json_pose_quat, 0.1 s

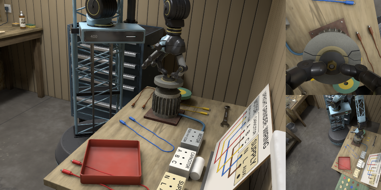R 630 206 191, 0 0 -100, -89 -46 0, 23, tips 0 -25 158, 30 124 157, 0 22 160, -30 124 157. Base. Camera 1642 -234 575, -87 28 -40, 28 96 7
{"arm": {"position": [0.630, 0.206, 0.191], "rotation": [0.002, 0.855, -0.519, -0.001], "gripper": 0.023, "thumb": [0.000, -0.025, 0.158], "index": [0.030, 0.124, 0.157], "middle": [0.000, 0.022, 0.160], "ring": [-0.030, 0.124, 0.157]}, "base": [0.000, 0.000, 0.000]}

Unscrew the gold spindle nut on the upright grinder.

{"arm": {"position": [0.631, 0.205, 0.190], "rotation": [0.003, 0.849, -0.529, 0.003], "gripper": 0.015, "thumb": [0.000, -0.021, 0.158], "index": [0.030, 0.123, 0.158], "middle": [0.000, 0.018, 0.160], "ring": [-0.030, 0.124, 0.158]}}
